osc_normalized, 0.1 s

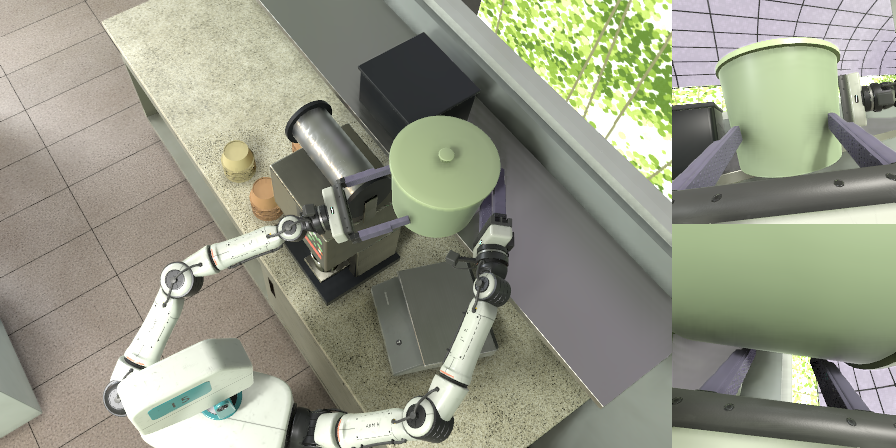R 608 -527 1557, 100 8 1, 0 -9 100, 80. L 557 -319 1524, 38 -88 28, -92 -40 0, 128. Camera -201 -311 2799, 46 8 -89, 19 -98 1

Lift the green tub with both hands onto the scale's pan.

[-0.043, 0.031, 0.026, 0.000, 0.000, 0.000, -0.24, -0.038, 0.035, 0.028, 0.006, 0.011, -0.005, -1.00]
